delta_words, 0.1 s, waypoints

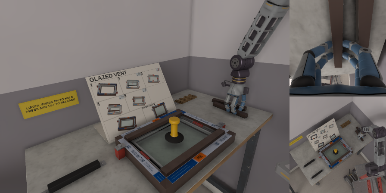R 454 407 760, 0 100 0, 87 0 50, 23, tips 18 -20 147, 18 19 147, -18 20 147, -18 -19 147. Base. Camera 429, -2 37 93, 100 6 0

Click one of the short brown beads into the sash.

R right 0 tipaway 0 close 19t500527486i500459476m500462478r500540477 B500500501
